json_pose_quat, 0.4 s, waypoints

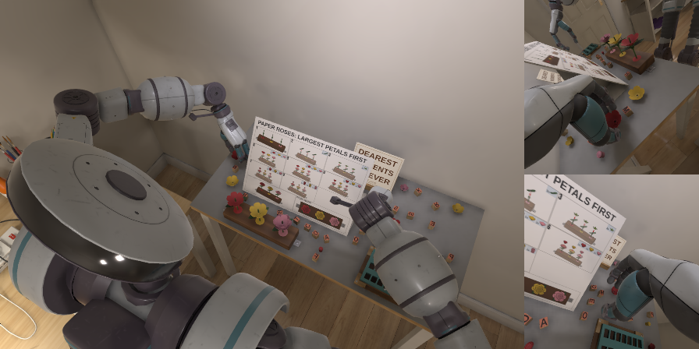R 599 -285 152, 0 0 -100, 99 -12 0, 48, tips 22 23 154, 34 92 155, 9 91 155. L 679 266 62, 1 0 -100, 29 96 0, 44, tips 21 -26 154, 33 -89 155, 9 -90 155. Base. Camera -5 -331 1200, 46 33 -82, 49 -87 -8
{"right": {"position": [0.599, -0.285, 0.152], "rotation": [0.001, -0.750, -0.662, -0.001], "gripper": 0.048, "thumb": [0.022, 0.023, 0.154], "index": [0.034, 0.092, 0.155], "middle": [0.009, 0.091, 0.155]}, "left": {"position": [0.679, 0.266, 0.062], "rotation": [0.003, 0.147, 0.989, 0.001], "gripper": 0.044, "thumb": [0.021, -0.026, 0.154], "index": [0.033, -0.089, 0.155], "middle": [0.009, -0.090, 0.155]}, "base": [0.000, 0.000, 0.000]}

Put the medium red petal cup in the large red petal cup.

{"right": {"position": [0.598, -0.284, 0.153], "rotation": [0.000, -0.750, -0.662, 0.000], "gripper": 0.047, "thumb": [0.022, 0.024, 0.154], "middle": [0.009, 0.089, 0.155]}, "left": {"position": [0.577, 0.244, 0.116], "rotation": [0.001, 0.107, 0.994, 0.000], "gripper": 0.041, "thumb": [0.021, -0.027, 0.153], "index": [0.033, -0.088, 0.155]}}
